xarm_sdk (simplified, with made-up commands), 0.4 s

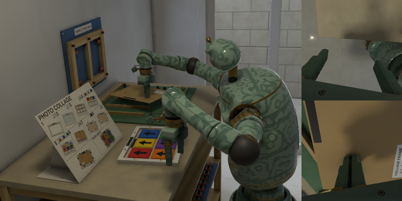R 548 -395 92, 0 -1 -100, -42 -91 1, 3. L 401 362 131, 1 0 -100, -42 -91 0, 86. Base. Camera 384 1579 791, 7 -94 -35, -100 -5 -6
right.set_servo_cartesian([547.6, -395.3, 92.5, 179.7, -0.3, -24.8])
right.set_gripper_position(24)
left.set_servo_cartesian([401.2, 362.4, 131.2, -179.8, -0.4, -24.8])
left.set_gripper_position(664)
base.move(0.0, 0.0, 0.0)

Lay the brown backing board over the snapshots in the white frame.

right.set_servo_cartesian([542.8, -302.8, 90.5, 180.0, 0.0, -36.5])
right.set_gripper_position(0)
left.set_servo_cartesian([401.2, 362.6, 131.1, -179.8, -0.5, -24.8])
base.move(-0.1, 0.0, 0.0)
